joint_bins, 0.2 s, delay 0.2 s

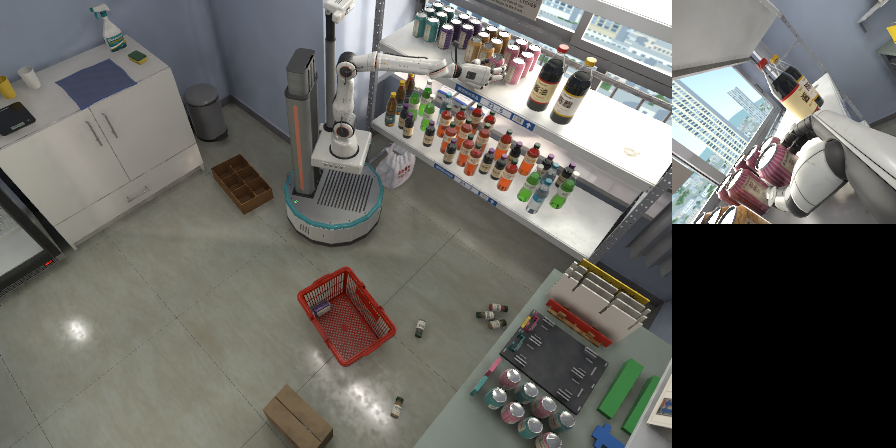R joints -2 -6 95 -113 -20 -154, 732 150 1165, 57 81 -17, 82 -57 1, 58, tips 21 25 176, 34 104 178, 9 105 177, -14 61 80, -31 59 72. Torso joints 202. Base. Camera 447 -1743 2333, -14 57 -81, 97 25 1

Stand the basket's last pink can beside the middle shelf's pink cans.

127 128 131 137 131 118 82 128 128 128 128 128 128 128 128 128 128 128 128 128 128 128 128 128 128 128
